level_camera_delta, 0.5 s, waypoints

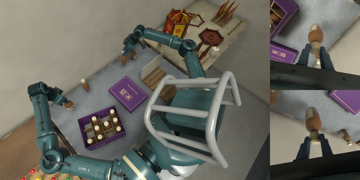R -45 792 729, -47 88 1, -1 1 -100, 26. L -373 779 341, 12 97 20, -86 0 51, 26. Base. Camera 1008, 4 88 47, 100 -4 0

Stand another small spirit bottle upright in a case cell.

R470472381500503500475 L568446434500507500475 B500500500
